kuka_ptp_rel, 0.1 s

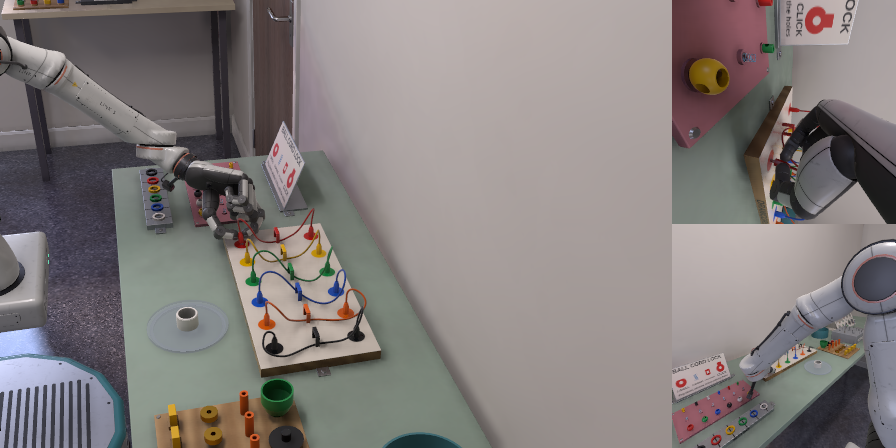R joints -10 9 126 -112 53 51, 622 -113 42, 10 -81 -57, 100 8 6, 0, tips 25 52 155, 26 79 157, 10 65 89, -14 61 79, -31 59 72. Torso joints 333. Base. Camera 387 -1562 1002, 25 81 -53, 96 -27 4

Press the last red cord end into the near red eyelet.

PTP_REL {A1 -0.13, A2 -0.10, A3 0.09, A4 0.08, A5 0.11, A6 -0.06}
GRIP(0.1)
SET_thumb({thumb_x 0.1, thumb_y 1.5, thumb_z -0.5})
SET_index({index_x 0.5, index_y -1.4, index_z -0.5})
